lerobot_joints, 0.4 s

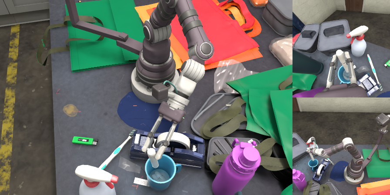R joints -59 21 -5 106 42 11 -149, 320 180 227, 82 -1 -57, -1 -100 1, 19. Camera 562 309 777, -51 -32 -80, -53 85 0
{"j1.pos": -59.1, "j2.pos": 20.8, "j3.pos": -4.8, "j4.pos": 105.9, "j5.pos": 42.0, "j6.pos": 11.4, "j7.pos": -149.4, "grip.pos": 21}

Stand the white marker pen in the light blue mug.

{"j1.pos": -58.3, "j2.pos": 23.3, "j3.pos": -2.3, "j4.pos": 104.6, "j5.pos": 43.9, "j6.pos": 8.7, "j7.pos": -148.5, "grip.pos": 0}
